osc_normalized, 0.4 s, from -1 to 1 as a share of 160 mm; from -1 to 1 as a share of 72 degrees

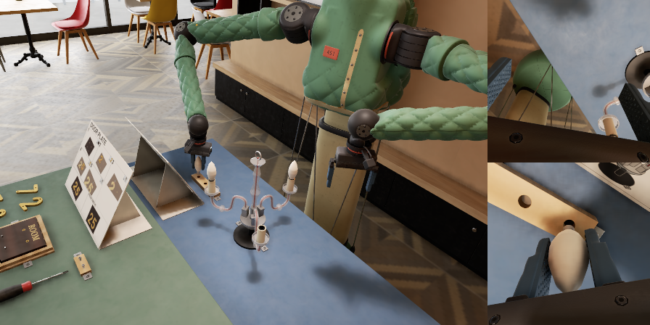R 488 -439 80, 1 0 -100, 41 -91 1, 33. L 566 250 353, 0 0 -100, 49 -87 0, 110. Base. Camera 1525 493 1028, -69 -46 -55, -58 81 5

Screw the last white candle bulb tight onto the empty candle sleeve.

[0.248, 0.150, 0.475, 0.000, 0.000, 0.000, 0.49, -0.002, 0.000, 0.001, 0.000, 0.000, 0.000, -1.00, 0.000, 0.000, 0.000]
